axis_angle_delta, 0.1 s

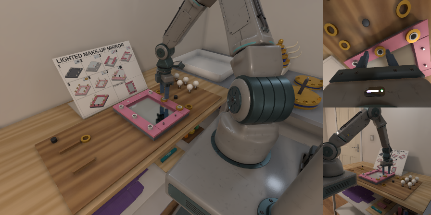R 491 -178 73, 1 0 -100, -88 47 -1, 50. Base. Camera 19 410 534, 52 -62 -59, -77 -64 0

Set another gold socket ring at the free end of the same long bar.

position: 2.7 -3.7 0.9; rotation: 0.00 0.00 1.00 6.0
base: 0.0 0.0 0.0
